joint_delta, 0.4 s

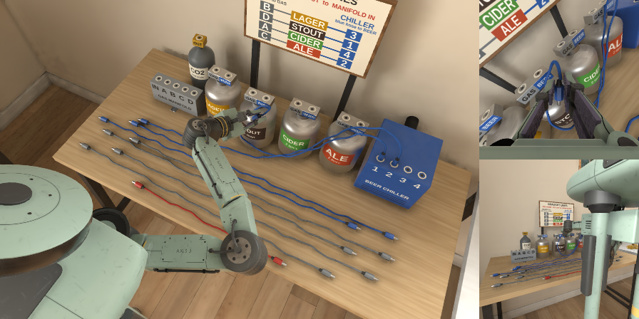R joints 77 106 -78 129 44 -79 -62, 781 -148 1007, 83 -38 -40, -54 -69 -48, 15. Torso joints 574. Base. Camera 96 -431 1950, 47 23 -85, 46 -89 1

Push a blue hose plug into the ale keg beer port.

R614484468422366693374485 B500500500
